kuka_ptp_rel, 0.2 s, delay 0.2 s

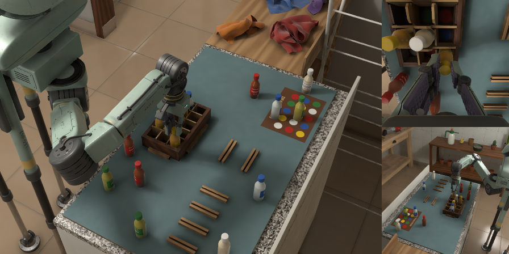R joints 52 104 -66 128 117 -99 -8, 547 92 123, 0 0 -100, 100 0 0, 18. Torso joints 615. Base. Camera 1096 -781 1273, -33 58 -74, 87 49 0

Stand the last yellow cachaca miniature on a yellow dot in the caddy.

GRIP(32.6)
